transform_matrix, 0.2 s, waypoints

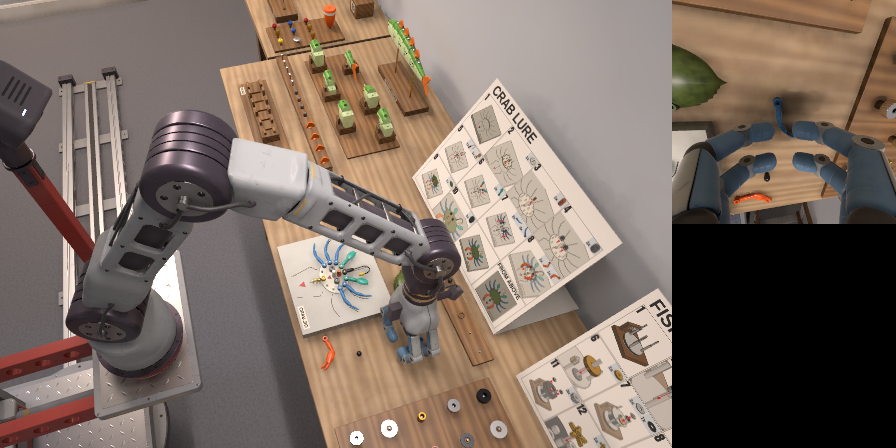R 816 -213 26, -12 -19 -97, 11 -98 18, 16, tips 18 -16 130, 18 16 131, -18 16 130, -18 -16 130. Camera 577 -514 929, 18 55 -82, 95 -30 1
matrix: 0.986 0.111 -0.124 0.816 0.086 -0.978 -0.191 -0.213 -0.143 0.178 -0.974 0.026; gripper: 0.016; thumb: 0.018 -0.016 0.130; index: 0.018 0.016 0.131; middle: -0.018 0.016 0.130; ring: -0.018 -0.016 0.130

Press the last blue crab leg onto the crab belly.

matrix: 0.985 0.132 -0.115 0.815 0.108 -0.975 -0.195 -0.213 -0.138 0.180 -0.974 0.020; gripper: 0.017; thumb: 0.018 -0.017 0.130; index: 0.018 0.016 0.130
